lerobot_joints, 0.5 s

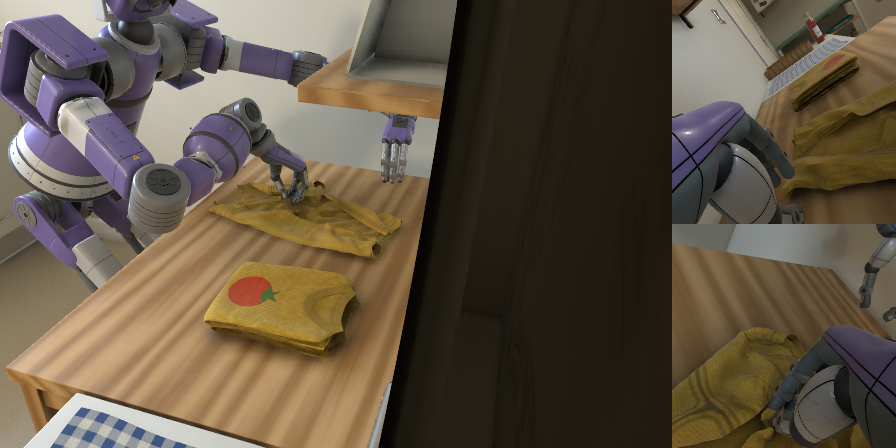R joints 93 19 -80 122 35 -84 56, 408 92 23, -1 -1 -100, 77 64 -2, 0, tips 13 44 122, 22 54 125, 3 58 126, -13 58 122. L joints 103 43 -67 62 127 -67 -74, 623 171 82, 8 -34 -94, -20 92 -34, 25, tips 15 -27 124, 21 -66 125, 4 -66 125, -13 -67 121. Torso joints 324. Base. Camera 940 -932 592, -32 81 -49, 92 39 3
{"right_j1.pos": 93.2, "right_j2.pos": 19.2, "right_j3.pos": -79.9, "right_j4.pos": 122.1, "right_j5.pos": 35.2, "right_j6.pos": -83.8, "right_j7.pos": 55.5, "right_grip.pos": 0, "right_thumb_x.pos": 13.0, "right_thumb_y.pos": 44.0, "right_thumb_z.pos": 122.4, "right_index_x.pos": 22.5, "right_index_y.pos": 53.8, "right_index_z.pos": 125.2, "right_middle_x.pos": 3.4, "right_middle_y.pos": 58.0, "right_middle_z.pos": 126.0, "right_ring_x.pos": -13.4, "right_ring_y.pos": 58.1, "right_ring_z.pos": 122.3, "left_j1.pos": 103.0, "left_j2.pos": 43.2, "left_j3.pos": -67.2, "left_j4.pos": 62.0, "left_j5.pos": 126.8, "left_j6.pos": -67.1, "left_j7.pos": -73.6, "left_grip.pos": 26, "left_thumb_x.pos": 14.9, "left_thumb_y.pos": -26.6, "left_thumb_z.pos": 123.8, "left_index_x.pos": 20.8, "left_index_y.pos": -66.4, "left_index_z.pos": 125.0, "left_middle_x.pos": 3.6, "left_middle_y.pos": -66.5, "left_middle_z.pos": 125.0, "left_ring_x.pos": -12.8, "left_ring_y.pos": -67.0, "left_ring_z.pos": 121.4, "t1.pos": 324.4, "forward.pos": 0.0, "left.pos": 0.0, "turn_left.pos": 0.0}

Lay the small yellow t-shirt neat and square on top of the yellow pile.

{"right_j1.pos": 95.5, "right_j2.pos": 17.0, "right_j3.pos": -79.3, "right_j4.pos": 118.3, "right_j5.pos": 40.6, "right_j6.pos": -85.0, "right_j7.pos": 54.2, "right_grip.pos": 28, "right_thumb_x.pos": 15.2, "right_thumb_y.pos": 26.9, "right_thumb_z.pos": 124.4, "right_index_x.pos": 20.9, "right_index_y.pos": 68.8, "right_index_z.pos": 125.1, "right_middle_x.pos": 3.7, "right_middle_y.pos": 68.1, "right_middle_z.pos": 124.9, "right_ring_x.pos": -12.5, "right_ring_y.pos": 67.7, "right_ring_z.pos": 121.8, "left_j1.pos": 103.0, "left_j2.pos": 43.2, "left_j3.pos": -67.2, "left_j4.pos": 62.0, "left_j5.pos": 126.8, "left_j6.pos": -67.1, "left_j7.pos": -73.6, "left_grip.pos": 26, "left_thumb_x.pos": 14.9, "left_thumb_y.pos": -26.7, "left_thumb_z.pos": 123.8, "left_index_x.pos": 21.0, "left_index_y.pos": -67.0, "left_index_z.pos": 125.1, "left_middle_x.pos": 3.6, "left_middle_y.pos": -66.3, "left_middle_z.pos": 125.0, "left_ring_x.pos": -12.8, "left_ring_y.pos": -67.2, "left_ring_z.pos": 121.4, "t1.pos": 324.5, "forward.pos": 0.0, "left.pos": 0.0, "turn_left.pos": 0.0}
